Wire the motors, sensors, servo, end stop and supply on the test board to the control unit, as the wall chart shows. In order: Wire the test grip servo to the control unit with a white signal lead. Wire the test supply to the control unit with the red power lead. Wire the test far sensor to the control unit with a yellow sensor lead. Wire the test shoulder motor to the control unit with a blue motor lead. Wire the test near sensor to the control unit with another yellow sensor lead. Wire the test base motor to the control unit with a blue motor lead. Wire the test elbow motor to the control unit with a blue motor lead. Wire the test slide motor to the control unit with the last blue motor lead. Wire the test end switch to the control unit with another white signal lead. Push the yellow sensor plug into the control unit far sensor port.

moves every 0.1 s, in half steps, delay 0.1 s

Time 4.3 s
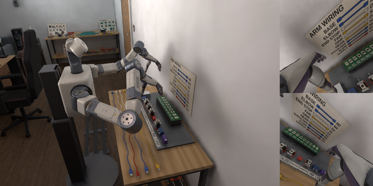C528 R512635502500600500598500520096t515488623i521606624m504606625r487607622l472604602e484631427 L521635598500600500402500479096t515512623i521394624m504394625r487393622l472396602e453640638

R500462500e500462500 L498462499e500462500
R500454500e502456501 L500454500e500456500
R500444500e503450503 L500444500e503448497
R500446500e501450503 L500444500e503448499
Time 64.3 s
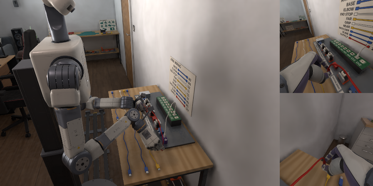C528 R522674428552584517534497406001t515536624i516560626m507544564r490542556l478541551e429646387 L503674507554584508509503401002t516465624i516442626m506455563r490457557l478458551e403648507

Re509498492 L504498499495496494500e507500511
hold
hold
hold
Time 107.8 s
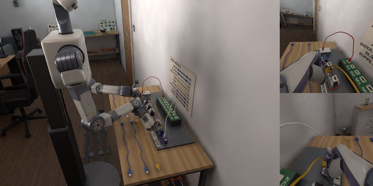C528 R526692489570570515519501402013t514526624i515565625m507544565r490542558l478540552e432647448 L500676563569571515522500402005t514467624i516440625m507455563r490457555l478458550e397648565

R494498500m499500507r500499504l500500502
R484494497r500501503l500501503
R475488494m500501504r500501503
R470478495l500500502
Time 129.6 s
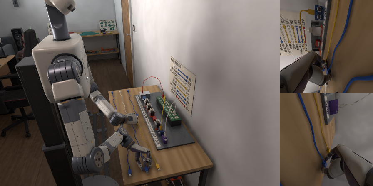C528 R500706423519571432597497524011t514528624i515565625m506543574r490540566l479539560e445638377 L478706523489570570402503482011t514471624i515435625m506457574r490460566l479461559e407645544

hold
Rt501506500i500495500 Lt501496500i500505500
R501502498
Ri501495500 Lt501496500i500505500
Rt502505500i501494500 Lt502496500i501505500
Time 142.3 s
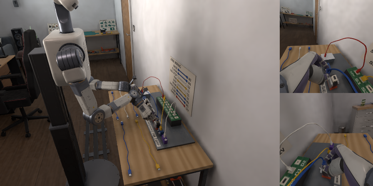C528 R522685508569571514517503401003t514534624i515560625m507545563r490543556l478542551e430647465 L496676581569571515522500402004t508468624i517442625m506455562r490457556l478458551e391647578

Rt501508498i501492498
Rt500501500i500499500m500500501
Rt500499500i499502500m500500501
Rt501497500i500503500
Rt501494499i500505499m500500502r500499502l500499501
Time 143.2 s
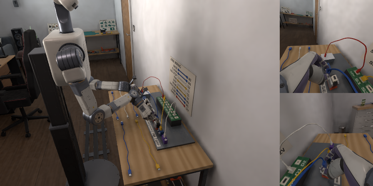C528 R522685508569571514517503401013t514527624i515566625m507543567r490541560l479539554e430647465 L496676581569571515522500402004t508468624i517442625m506455562r490457556l478458551e391647578

R485494495t500501500l500500502
R475488494m500500502r500499505
R471478493m500500502l500500502
R464466489495496503500e479504475
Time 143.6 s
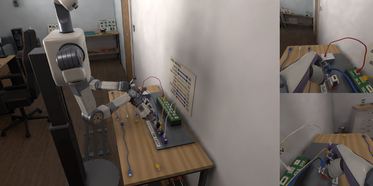C528 R519684507569571514517503401013t515528624i515566625m506545571r490540565l478539557e427647464 L496676581569571515522500402004t508468624i517442625m506455562r490457556l478458551e391647578

R455454478490490505500m500500502l500500502e474504461
R451458468484486512500e475504452
R461472463479482514500m500499501l501500501
R472484462474478515500m500499501
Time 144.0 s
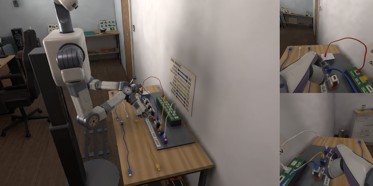C528 R511676503565575514522498403013t515528624i515566625m506544573r490540566l478539559e422648457 L496676581569571515522500402004t508468624i517442625m506455562r490457556l478458551e391647578

R481492461472476516500
R482494463474476517500
R482494463474478517500
R480494462474478517500
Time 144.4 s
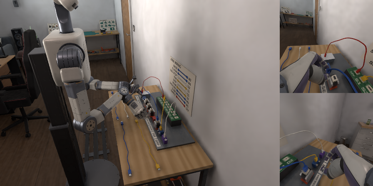C528 R506674495555583509538485409012t515528624i515566625m506543574r490540566l479539559e421647447 L496676581569571515522500402004t508468624i517442625m506455562r490457556l478458551e391647578

R482496463474476517500
R482496463474476517500
R482496463474476517500
R482494463474478517500e512486449
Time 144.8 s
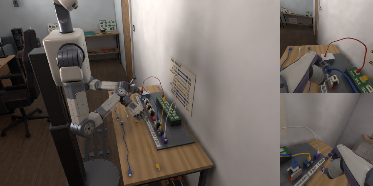C528 R501673487544590501555474420012t515528624i515566625m506543574r490540566l479539559e422646438 L496676581569571515522500402004t508468624i517442625m506455562r490457556l478458551e391647578

R482494463474478517500
R482496463474478517500
R480496464473476519500
R481496467474478517500
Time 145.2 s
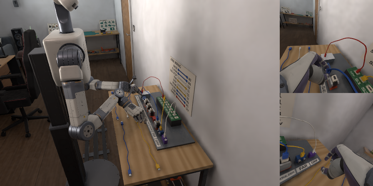C528 R497672480534594490569468435012t515528624i515566625m506543574r490540566l479539559e423643428 L496676581569571515522500402004t508468624i517442625m506455562r490457556l478458551e391647578

R483496467476480516500
R487498475482484511500
R491498482487488509500
R495498490
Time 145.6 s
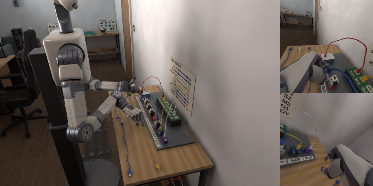C528 R494672473526594479581467451012t515528624i515566625m506543574r490540566l479539559e424639420 L496676581569571515522500402004t508468624i517442625m506455562r490457556l478458551e391647578

R497500495497498501500
hold
hold
hold
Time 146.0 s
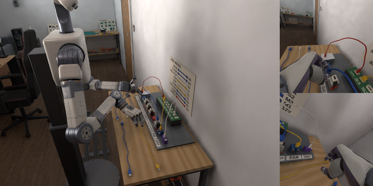C528 R493672472525594477583467454012t515528624i515566625m506543574r490540566l479539559e424639419 L496676581569571515522500402004t508468624i517442625m506455562r490457556l478458551e391648578

B500496500
B501486500
B501471500
B500457500
B500447500
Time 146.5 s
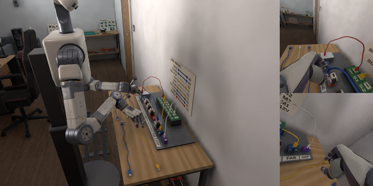C528 R494671467525594476582466454012t515528624i515566625m506543574r490540566l479539559e426639413 L497676576569571515522499402004t508468624i517442625m506455562r490457556l478458551e393647572

B500443500
B500443500
B501448500
B501457500
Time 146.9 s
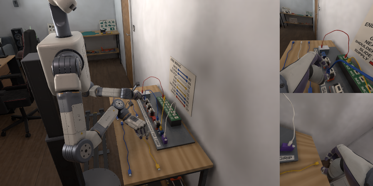C528 R500672442525594477583467454012t515528624i515566625m506543574r490540566l479539559e431639389 L502676551569571516522500402004t508468624i517442625m506455562r490457556l478458551e398648548

B500470500
B500485500
hold
hold
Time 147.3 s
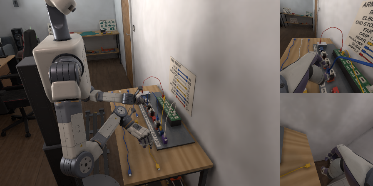C528 R503672427525594478583467454012t515528624i515566625m506543574r490540566l479539559e434639375 L506676537569571516522501402004t508468624i517442625m506455562r490457556l478458551e401648534

R500498508
hold
hold
hold
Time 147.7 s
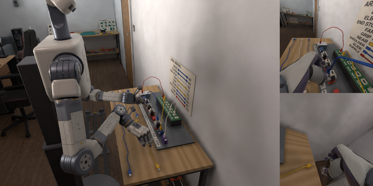C528 R503671430525594477583467454012t515528624i515566625m506543574r490540566l479539559e434639376 L505676539569571515522500402004t508468624i517442625m506455562r490457556l478458551e401647535

hold
hold
hold
hold
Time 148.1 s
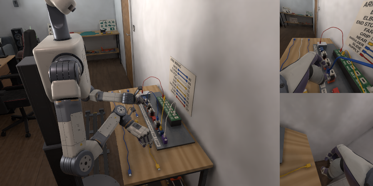C528 R503671429525594477583467454012t515528624i515566625m506543574r490540566l479539559e434639376 L505676538569571515522500402004t508468624i517442625m506455562r490457556l478458551e401648535

L501496498
L497482503e505498518
L493460508e508494536
L486430517e507494538
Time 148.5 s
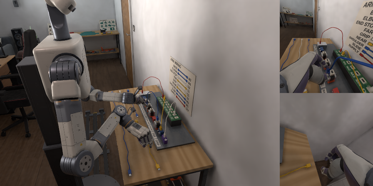C528 R503672429525594477583467454012t515528624i515566625m506543574r490540566l479539559e434639376 L505675538569571515522500402004t508468624i517442625m506455562r490457556l478458551e401647536

L483404520e499496516
L485388522
L492386520t502487496i501512496
L517394518t502485495i502514494e555498506
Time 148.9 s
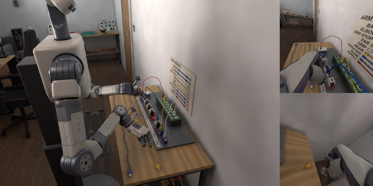C528 R503671429525594477583467454012t515528624i515566625m506543574r490540566l479539559e434639376 L502658542569571515522500402004t508468624i517442625m506455562r490457556l478458551e402647541

L548406515t502483494i502517493e589492511
L583438509t503486495i502515494e606486502
L606466502t507491498i501508497e607482487
L616488496e603478478
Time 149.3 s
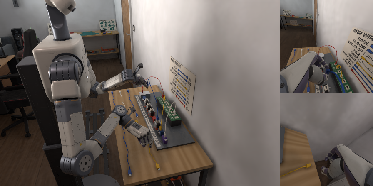C528 R503671429525594477582467454012t515528624i515566625m506543574r490540566l479539559e434639376 L510639545569571515522500402003t504467623i517443624m506455562r490457556l478458551e416645542

L618496492t507488497i501511496e596474475
L616504492t505485496i502514495e589470475
L611512493t504483495i502516494e583466475
L598532495t504481494i502518492e566470476
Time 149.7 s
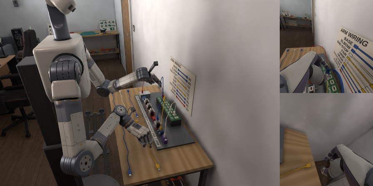C528 R503671429525594477582467454012t515528624i515566625m506543574r490540566l479539559e434639376 L534638544569571516522500402004t507467623i517443625m506455562r490457556l478458551e436640537

L581554496t505479493i502520491e546478479
L554572496t507478492i504521490e522490484
L528582496e505498489
L509586499i503520491e492506493
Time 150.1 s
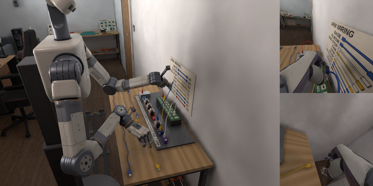C528 R503672429525594477583467454012t515528624i515566625m506543574r490540566l479539559e434639376 L550647543569571516522500402001t503466622i517444624m507455562r490457556l478458551e446635533

L500588500e487508494
L496582499e487508494
L496576499t510486497i501511495e491506495
L496570499t510489498i499508496
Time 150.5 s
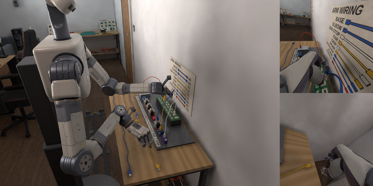C528 R503671429525594477582467454012t515528624i515566625m506543574r490540566l479539559e434639376 L552664543569571516522500402000t501465621i519446624m507455562r490457556l478458551e445636532

L496564499t511493500i498505498r500500499
L496556499
L496546499i501508497
L498530499t504490498i502509497
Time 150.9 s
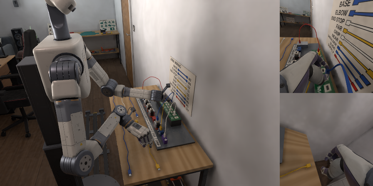C528 R503672429525594477583467454012t515528624i515566625m506543574r490540566l479539559e434639376 L551677543569571516522500402004t507468623i516442625m507455562r490457556l478458550e444637530

L498518499t508488497i501510497
L500508500
hold
L500500500
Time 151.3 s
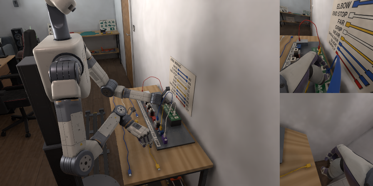C528 R503672429525594477583467454012t515528624i515566625m506543574r490540566l479539559e434639376 L551681542569571515522500402005t511468624i516441625m507455562r490457555l478458550e444637530

hold
hold
L499502502498494506500
L499504504495490509500
